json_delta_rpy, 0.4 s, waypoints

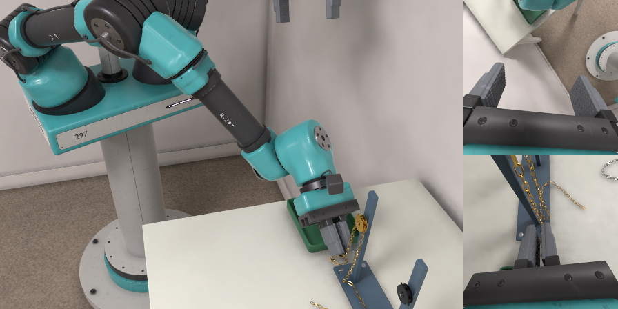R 830 86 849, 79 -19 -58, -22 -97 0, 7. L 535 227 1138, 35 -15 -92, -87 -41 -27, 94. Camera 1179 -350 1463, -67 42 -61, 54 84 -1

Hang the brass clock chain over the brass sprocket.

{"right": {"position": {"x": -2.2, "y": 0.2, "z": 1.0}, "grip": 0.63}}
